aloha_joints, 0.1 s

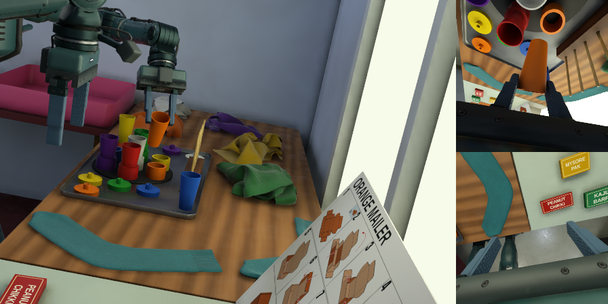R joints 93 79 -76 113 -83 105 -145, 378 -381 1033, 0 0 -100, 0 -100 0, 110. L joints 72 53 -73 111 90 -66 163, 461 128 946, 16 -49 -86, 95 32 0, 43. Torso joints 377. Base. Camera 610 -1282 1292, 2 96 -27, 98 3 18
[1.261, 0.926, -1.277, 1.939, 1.562, -1.158, 2.846, 0.40, 1.620, 1.376, -1.332, 1.964, -1.448, 1.832, -2.536, 1.00, 0.377, 0.000, 0.000, 0.000]

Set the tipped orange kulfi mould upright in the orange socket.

[1.170, 1.036, -1.234, 1.964, 1.606, -1.010, 2.775, 0.38, 1.620, 1.376, -1.332, 1.964, -1.449, 1.832, -2.535, 1.00, 0.377, 0.000, 0.000, 0.000]
